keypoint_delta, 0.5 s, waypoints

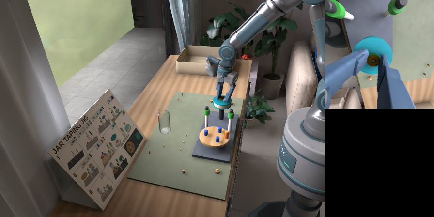R 221 704 1094, -10 99 9, -75 -13 65, 25. Base. Camera 856, -4 57 82, 100 8 0

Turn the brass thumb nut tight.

R500500500508502492492499507 B500500500
